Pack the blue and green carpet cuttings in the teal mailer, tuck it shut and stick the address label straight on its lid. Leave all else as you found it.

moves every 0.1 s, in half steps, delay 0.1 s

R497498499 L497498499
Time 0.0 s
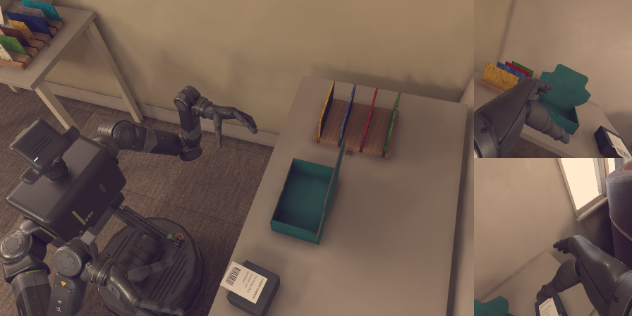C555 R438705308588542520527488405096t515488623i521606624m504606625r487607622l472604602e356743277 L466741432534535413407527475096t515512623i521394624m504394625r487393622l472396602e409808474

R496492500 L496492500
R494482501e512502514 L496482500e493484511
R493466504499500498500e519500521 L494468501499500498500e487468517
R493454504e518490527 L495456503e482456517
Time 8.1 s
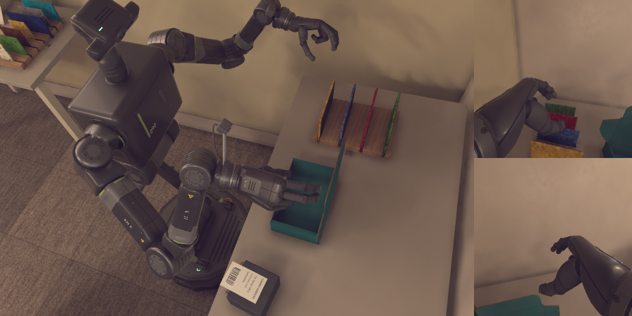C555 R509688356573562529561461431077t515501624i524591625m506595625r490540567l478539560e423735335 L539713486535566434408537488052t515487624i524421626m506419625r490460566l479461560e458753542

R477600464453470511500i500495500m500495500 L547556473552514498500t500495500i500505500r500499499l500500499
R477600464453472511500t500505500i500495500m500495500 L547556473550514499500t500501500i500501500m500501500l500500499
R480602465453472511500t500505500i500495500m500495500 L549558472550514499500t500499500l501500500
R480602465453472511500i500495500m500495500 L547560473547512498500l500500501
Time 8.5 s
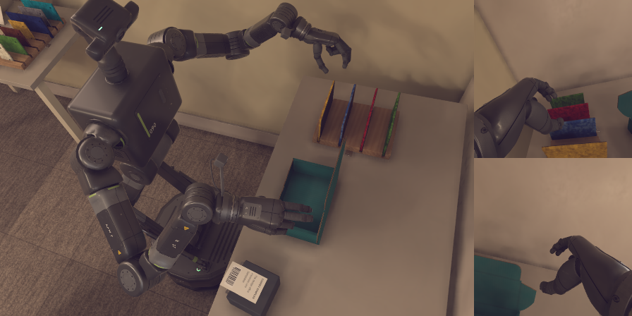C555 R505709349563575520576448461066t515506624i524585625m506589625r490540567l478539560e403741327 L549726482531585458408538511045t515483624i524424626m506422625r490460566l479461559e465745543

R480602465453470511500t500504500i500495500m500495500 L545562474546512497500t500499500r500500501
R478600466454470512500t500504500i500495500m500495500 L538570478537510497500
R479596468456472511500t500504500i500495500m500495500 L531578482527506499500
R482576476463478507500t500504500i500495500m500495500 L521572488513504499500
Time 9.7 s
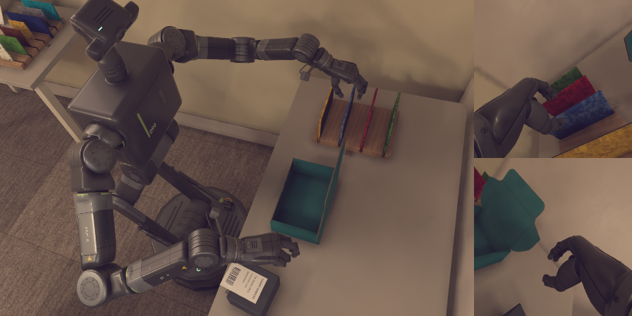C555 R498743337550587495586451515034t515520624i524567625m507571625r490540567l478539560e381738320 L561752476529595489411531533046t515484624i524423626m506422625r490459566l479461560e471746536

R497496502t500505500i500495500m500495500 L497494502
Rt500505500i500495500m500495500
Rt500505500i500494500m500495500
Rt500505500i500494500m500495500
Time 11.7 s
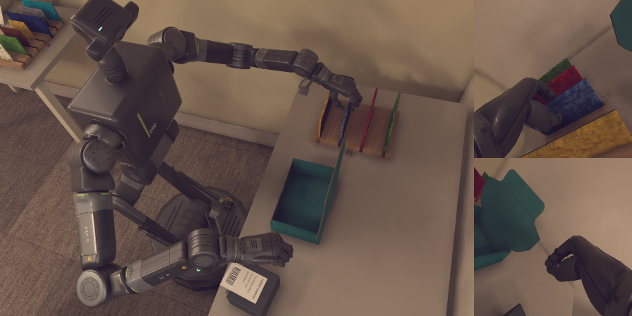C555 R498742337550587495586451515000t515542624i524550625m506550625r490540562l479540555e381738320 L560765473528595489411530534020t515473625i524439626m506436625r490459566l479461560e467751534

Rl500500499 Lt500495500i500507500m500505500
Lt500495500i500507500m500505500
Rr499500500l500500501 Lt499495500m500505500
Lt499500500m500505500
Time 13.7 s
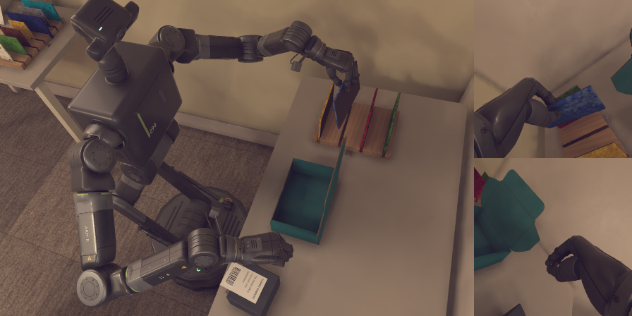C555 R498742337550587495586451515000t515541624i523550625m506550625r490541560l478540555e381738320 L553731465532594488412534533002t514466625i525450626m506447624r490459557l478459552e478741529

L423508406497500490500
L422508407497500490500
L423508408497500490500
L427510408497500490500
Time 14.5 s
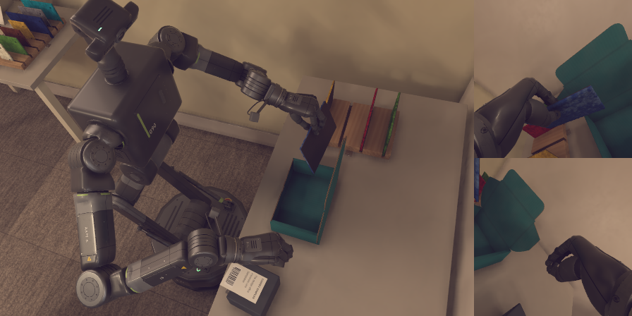C555 R498742337550587495586451515000t515541624i523550625m506550625r490541560l478540555e381738320 L526735427544588484417547531002t514466625i525450626m506447624r490458556l478458551e477753505

L455530397496500489500e481522421
L458532402496500489500e477518428
L465532419495500487500e474518446
L476532445496500489500e477516467
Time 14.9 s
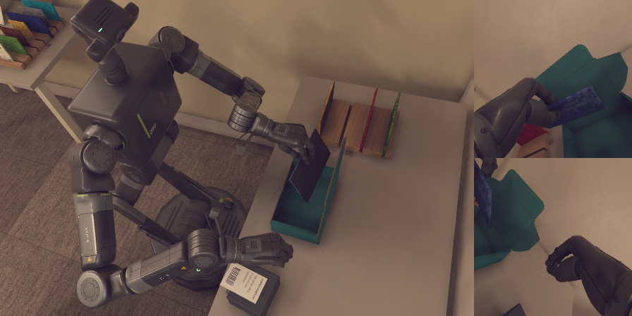C555 R498742337550587495586451515000t515541624i523550625m506550625r490541560l478540555e381738320 L517741406551584482421554529002t514466625i525450626m506447624r490458556l478458551e474757489

L486528471495500491500t505480492i497507497r500499499e484514488
L494518490
L498508501
hold
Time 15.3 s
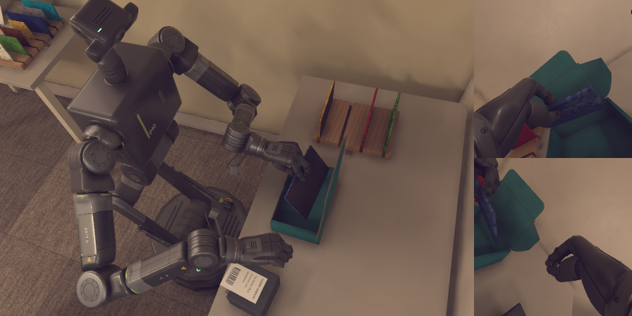C555 R498742337550587495586451515000t515541624i523550625m506550625r490541560l478540555e381738320 L514747397556580480425560528002t514467625i524451625m506448624r490458556l478458551e470759485

hold
hold
hold
L499496503499500498500
L500496504t505479493i499505498
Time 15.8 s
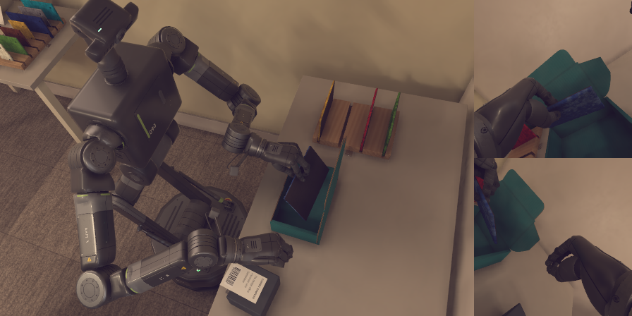C555 R498742337550587495586451515000t515541624i523550625m506550625r490541560l478540555e381738320 L514747397556580479425560528002t514467625i523451625m506448624r490457556l478458551e470760485

L500498504
hold
hold
L501510502499498498500
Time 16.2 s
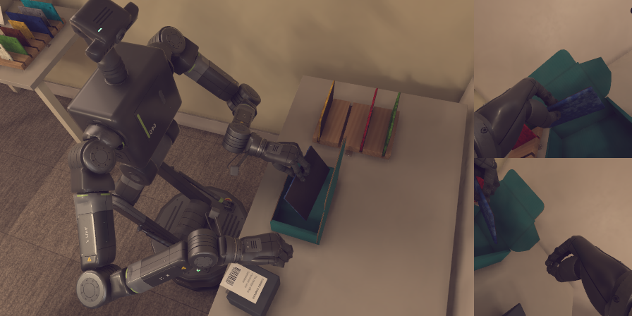C555 R498742337550587495586451515000t515541624i523550625m506550625r490541560l478540555e381738320 L515747398556580479425560528002t514467625i524451625m506448624r490457556l478458551e470760486

L503524501496496498500
L506548499493492495500
L511564499489488493500
L512574498490486490500e471526505
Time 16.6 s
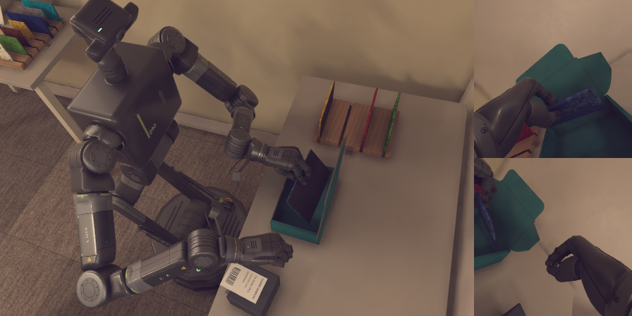C555 R498742337550587495586451515000t515541624i523550625m506550625r490541560l478540555e381738320 L516754397559578479425562523002t514467625i524451625m506448624r490457556l478458551e468762487

L511570499491488492500e474520503
L508556498493492495500e482514501
L506542499496496498500
L504528500499498498500
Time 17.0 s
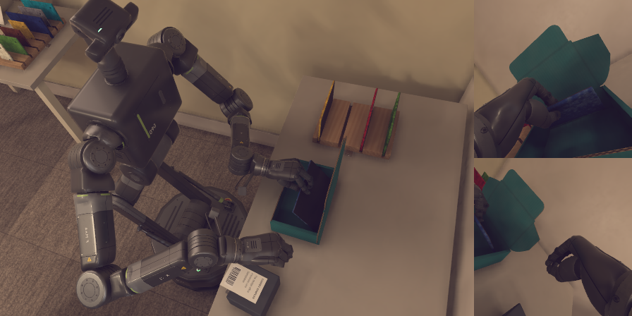C555 R498742337550587495586451515000t515541624i523550625m506550625r490541560l478540555e381738320 L518767396564574479427567514002t514467625i524451625m506448624r490457556l478458551e463766487

L503516501t506478493
hold
hold
hold
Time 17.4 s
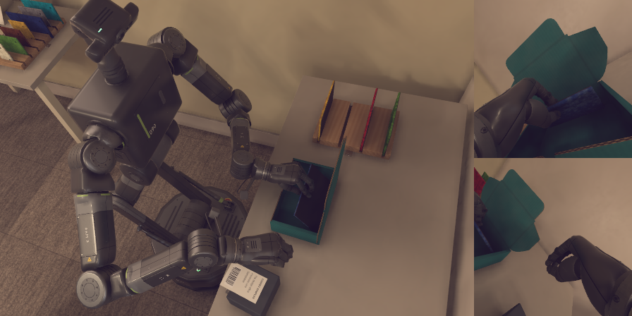C555 R498742337550587495586451515000t515541624i523550625m506550625r490541560l478540555e381738320 L519771396564574479427567513002t515467625i524451625m506448624r490457556l478458551e462767487

L496500505t504483495i499503499m500505498
L492502507501500502500t502494499i500501500m500502499
L486508508503500505500t500501500i500499500m500499500
L483510510503500510500t500501500
L484512509505500513500t500502500i500498501m500498500
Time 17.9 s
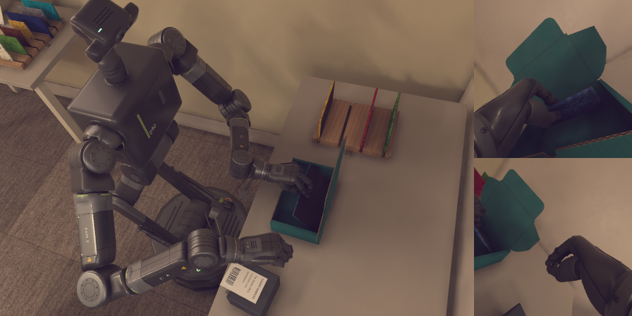C555 R498742337550587495586451515000t515541624i523550625m506550625r490541560l478540555e381738320 L518771396563575480426566514004t514468625i525450626m506448624r490457556l478458551e461768488

L488512507508502518500t500501499i500496501m500497500
L493512504510504522500t501503499i501491501m500493500r500501501l500501501
L499512503510504526500t501507499i501478500m500488501r500503503l500500503
L501512502511504528500t501513499i500475499m500483502r500500505l500501504
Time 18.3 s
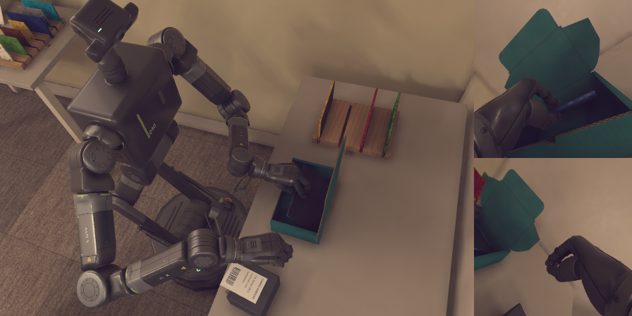C555 R498742337550587495586451515000t515541624i523550625m506550625r490541560l478540555e381738320 L515775397554582483419556518010t514472625i524449626m506444624r490458556l478458551e460768487

L501514502511506528500t501516498i499483499m500484501r500501504l501503504e516486488
L498516501511508528500t501514498i499490500r500500507l501502505
L499516503511508528500t501510498i500497500r500501505
L497516502510506526500t500505499r500500504l501500503
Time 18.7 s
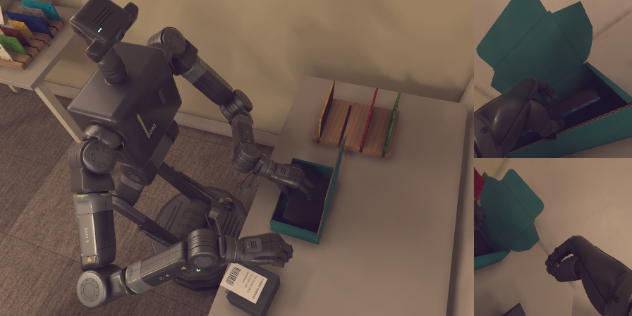C555 R498742337550587495586451515000t515541624i523550625m506550625r490541560l478540555e381738320 L515778398537592488411538525046t516488623i523427625m506426625r490460561l478461556e463766485

L495512503510506526500t500501500r500500502
L493502504508506523500t499498501
L490488506505506518500t499496501
L490468506501506506500t499495501
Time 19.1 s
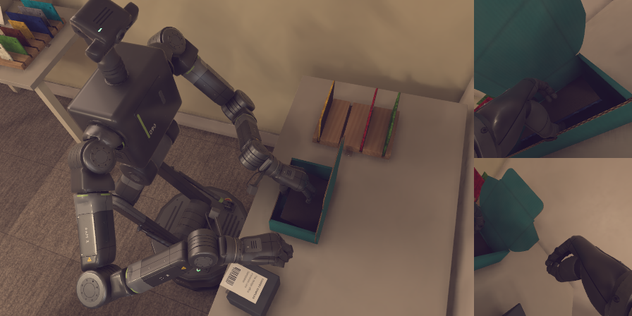C555 R498742337550587495586451515000t515541624i523550625m506550625r490541560l478540555e381738320 L513782398519598494407520531052t516492623i524425625m506425625r490460566l479461559e465764483

L491450508498504497500t500495501
L495434512496502489500t500495501
L502422520495502487500e522484510
L513416534494500485500t500497500e526480522
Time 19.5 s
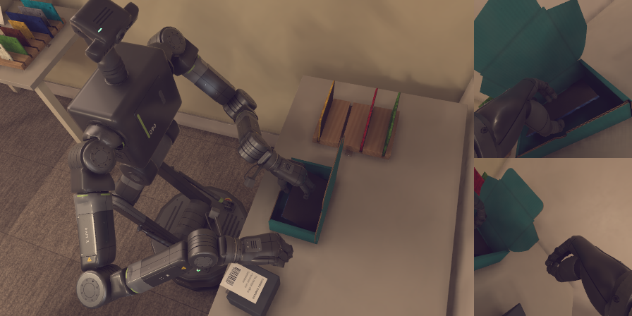C555 R498742337550587495586451515000t515541624i523550625m506550625r490541560l478540555e381738320 L512773399519598493408520534047t515487624i524425625m506425625r490460566l479461559e467762483

L524416551494500485500t500497500e529480534
L534430573495500487500t500497500e525484552
L543448588e521486569
L551460602498500497500e517486582
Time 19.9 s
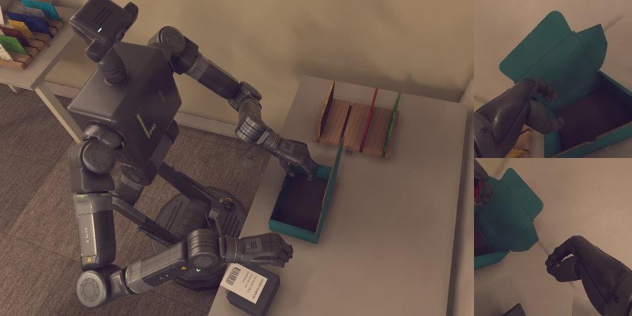C555 R498742337550587495586451515000t515541624i523550625m506550625r490541560l478540555e381738320 L516758407528595489411531533043t515483624i524425625m506425625r490460566l479461559e472759490

L553466606498500497500e513484587
L553470606
L552468604
L557470604499500498500
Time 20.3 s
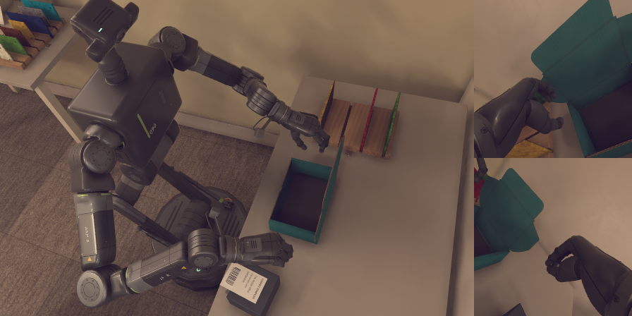C555 R498742337550587495586451515000t515541624i523550625m506550625r490541560l478540555e381738320 L527751428531594488412533533042t515482624i524425625m506425625r490460566l479461559e475756507

L561474599
L576480581498500497500
L590486561
L604494542
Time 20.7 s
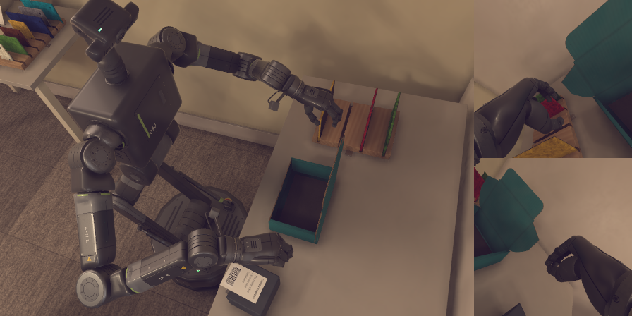C555 R498742337550587495586451515000t515541624i523550625m506550625r490541560l478540555e381738320 L539746446532594487412534533042t515482624i524425625m506425625r490460566l479461559e475751521

L613498532501498497500
L616500526500498496500
L616500526
L617500528498500497500
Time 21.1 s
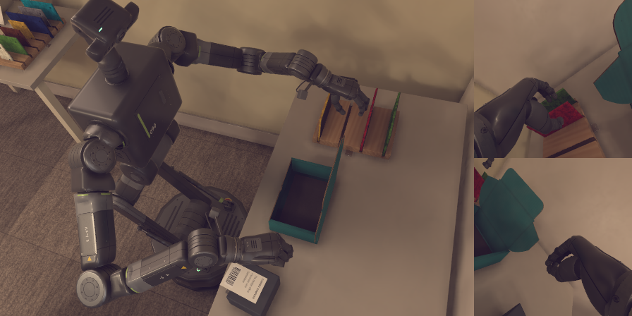C555 R498742337550587495586451515000t515541624i523550625m506550625r490541560l478540555e381738320 L561745453533594487412535533042t515482624i524425625m506425625r490460566l479461559e479746521

L614502527
L606510525500500496500
L594520520
L570528513
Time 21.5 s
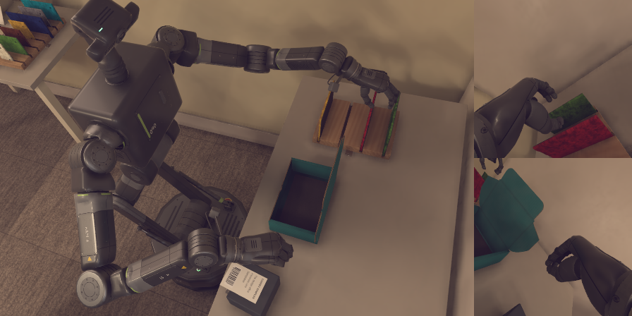C555 R498742337550587495586451515000t515541624i523550625m506550625r490541560l478540555e381738320 L584746459534593487413537532042t515482624i524425625m506425625r490460566l479461559e486738514

L545528507
L520518503
hold
hold
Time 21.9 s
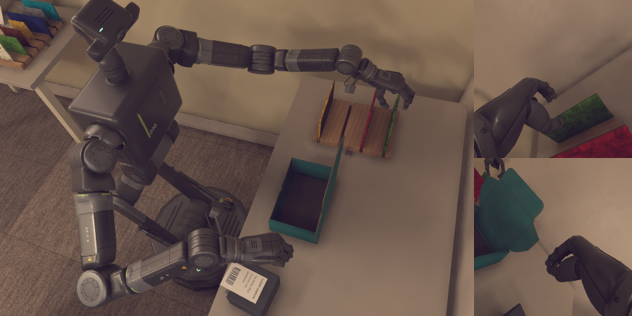C555 R498742337550587495586451515000t515541624i523550625m506550625r490541560l478540555e381738320 L595752461535593487413537532042t515482624i524425625m506425625r490460566l479461559e489734508

hold
hold
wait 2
L497498499
hold
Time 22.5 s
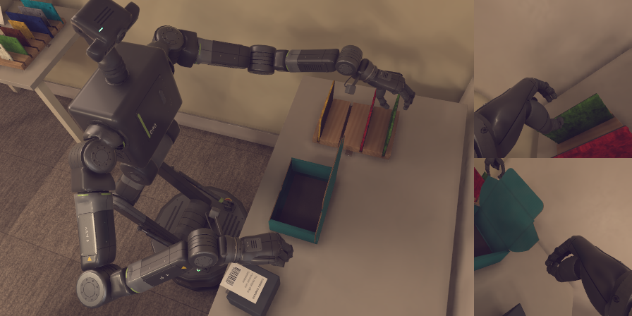C555 R498742337550587495586451515000t515541624i523550625m506550625r490541560l478540555e381738320 L595751461535593487413538532042t515482624i524425625m506425625r490460566l479461559e489734508

L497498499
hold
hold
L498506501t500495500i500504500m500504500
L498518501
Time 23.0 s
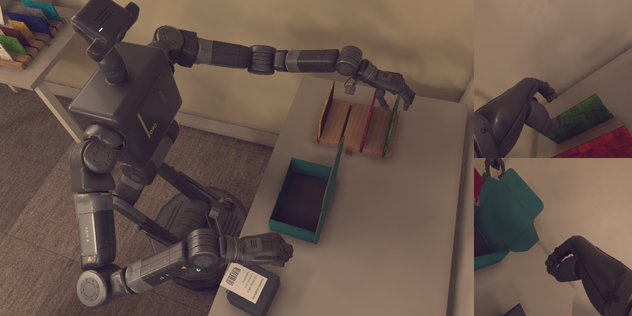C555 R498742337550587495586451515000t515541624i523550625m506550625r490541560l478540555e381738320 L595752460535593487413538532042t515482624i524425625m506425625r490460566l479461559e489735508

L499536498i500504500m500504500
L499548498t500496500i500504500m500504500
L499552498t500496500i500504500m500504500
L500544500t500496500i500504500m500504500
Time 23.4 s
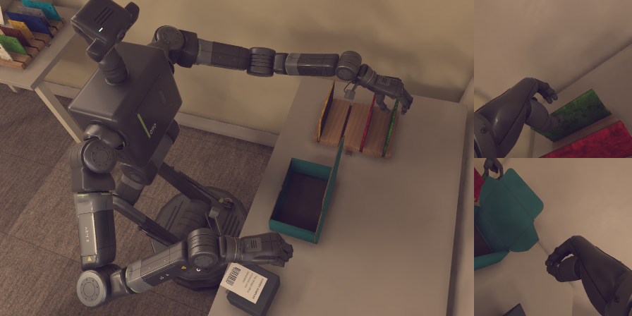C555 R498742337550587495586451515000t515541624i523550625m506550625r490541560l478540555e381738320 L595758460535593487413538532033t515477624i524429625m506429625r490460566l479461559e488737507

L499528498t500496500i500504500m500504500
L500516500t500496500i500504500m500504500
L498504501t499495500i500504500m500504500
Lt499495500i500504500m500504500
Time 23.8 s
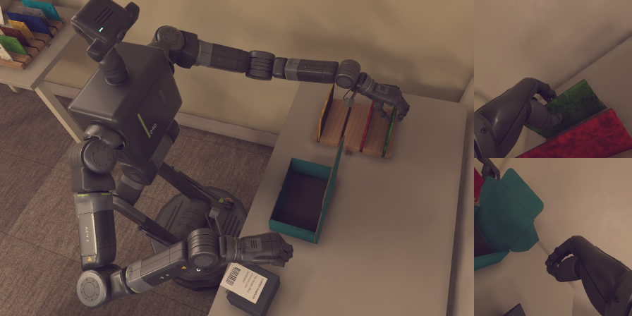C555 R498742337550587495586451515000t515541624i523550625m506550625r490541560l478540555e381738320 L596765460535593487413538532023t516472625i524434625m506434625r490460566l479461559e487739506

Lt500496500i500504500m500504500
Lt500495500i500504500m500504500
Lt500495500i500505500m500504500
Lt500495500i500505500m500504500
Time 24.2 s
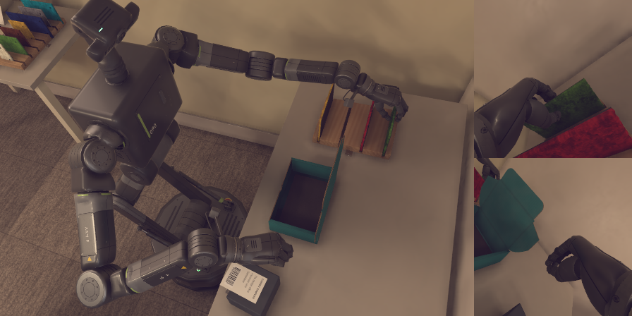C555 R498742337550587495586451515000t515541624i523550625m506550625r490541560l478540555e381738320 L596765460535593487413538532013t515467625i524439625m506439625r490460566l479461559e487739506

Lt500495500i500505500m500504500
Lt500500499m500504500
Lt500496498i499502499m500501499
L498496501t501489496i499504498m500503498r500500498l500500499
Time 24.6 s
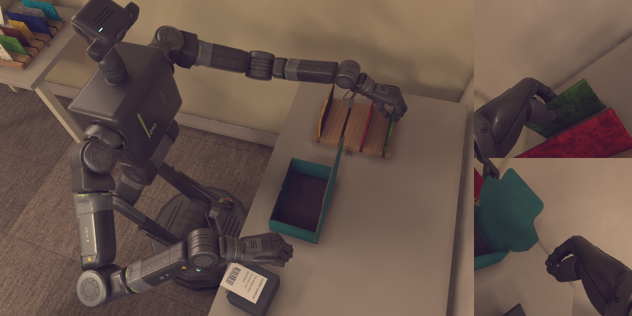C555 R498742337550587495586451515000t515541624i523550625m506550625r490541560l478540555e381738320 L596765460535593487413538532006t515464625i524443626m506443626r490460566l479461559e487739506

L498484501t502482494i498506497m500505497r500500497l500500497
L498466501t502481493i498508497m500506497l501500497
L498442501t502483494m499507497r500500497e510476510
L498426501r500500497l501499498
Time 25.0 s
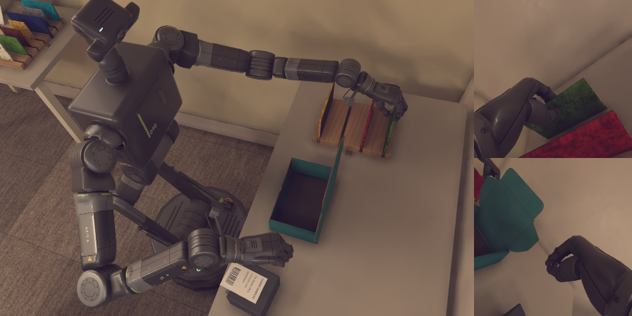C555 R498742337550587495586451515000t515541624i523550625m506550625r490541560l478540555e381738320 L596763460535593487413538532004t515462624i523443625m507443625r490460563l479461557e487738506

L497406502l500500498
L497404502r500500497l500500498
L497430502l500500498
Lr500499497l500499498
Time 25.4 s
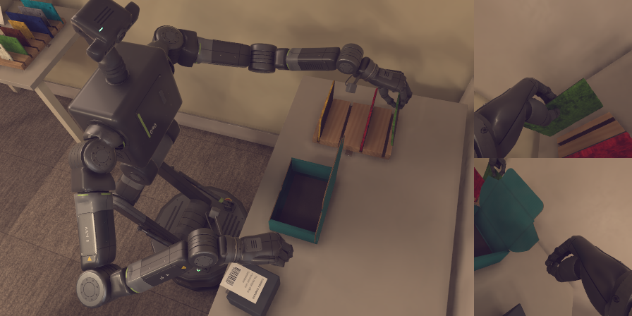C555 R498742337550587495586451515000t515541624i523550625m506550625r490541560l478540555e381738320 L595746460535593487413538532003t515462624i523444625m506444624r490460560l479461555e490732508

hold
hold
L492458502t501484494r500499498l500499498
L481422504500502500500
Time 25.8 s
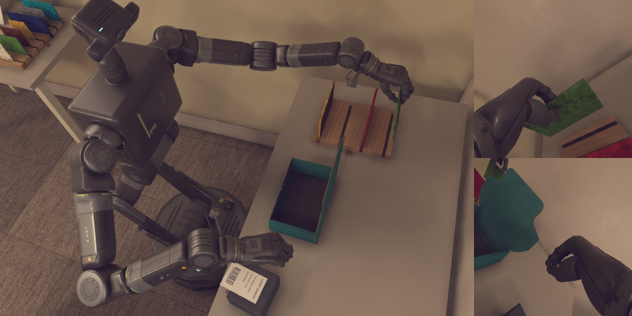C555 R498742337550587495586451515000t515541624i523550625m506550625r490541560l478540555e381738320 L595743460535593487413538532003t515462624i523444625m506444624r490459558l479460553e491730508

L457414506
L428450507r499499499l500499500
L404474509
L388490509
